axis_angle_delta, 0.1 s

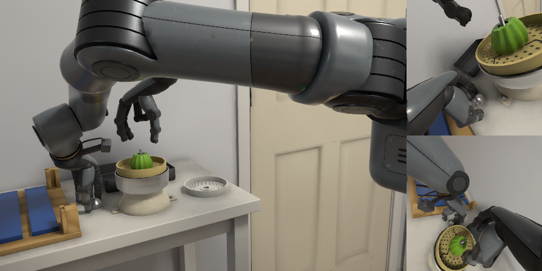R 567 302 162, 0 0 -100, 88 47 0, 57, tips 17 10 124, 27 83 125, 6 83 125, -13 40 67. L 620 411 17, -1 -2 -100, -86 52 0, 34, tips 17 -23 123, 26 -77 125, 6 -69 124, -15 -70 121. Base. Camera -193 646 344, 81 -54 -22, -57 -82 -4

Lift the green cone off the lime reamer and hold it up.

right position: 0.0 0.0 0.0; gripper: 5.7; thumb: 0.0 0.0 0.0; index: 0.0 -0.1 0.0; middle: 0.0 0.0 0.0; ring: 0.0 0.1 0.0
left position: 0.0 0.0 0.0; gripper: 4.2; thumb: -0.1 0.4 0.0; index: 0.0 0.0 -0.1; middle: 0.0 -0.6 0.1; ring: -0.1 -0.5 0.0
base: 0.0 0.0 0.0
